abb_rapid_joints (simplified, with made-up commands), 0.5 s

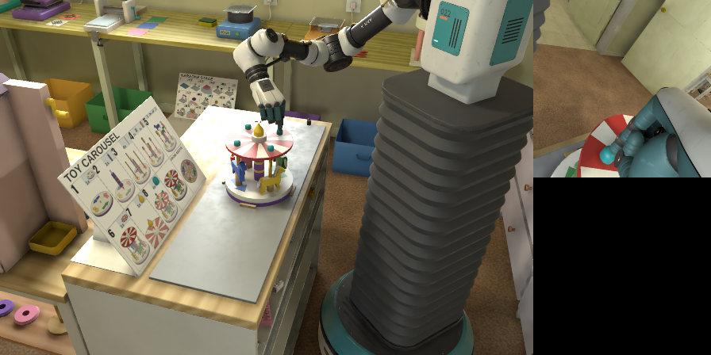R joints 10 43 108 94 -95 -57, 374 -256 996, -6 21 -98, 11 97 20, 0, tips 21 44 80, 17 47 124, 6 43 74, -10 40 67, -22 38 60. Torso joints 450. Base. Camera 986 742 1652, -41 -71 -58, -87 50 0
MoveAbsJ [9.9,42.7,107.8,93.6,-94.6,-57.3], v10, fine, tool0;
g_MoveTo 0.0;
Set_thumb [21.1,44.2,80.4];
Set_index [17.5,46.5,124.1];
Set_middle [6.4,43.3,74.0];
Set_ring [-10.1,40.0,66.6];
Set_little [-22.1,38.3,59.7];
Set_torso [449.6];
Set_base [0.0,0.0,0.0];

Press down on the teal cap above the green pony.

MoveAbsJ [9.6,43.0,108.5,93.7,-94.2,-57.1], v10, fine, tool0;
Set_thumb [21.1,44.4,80.4];
Set_index [16.2,50.9,125.6];
Set_middle [6.4,43.3,73.9];
Set_ring [-9.9,39.7,66.8];
Set_little [-22.0,38.3,59.6];
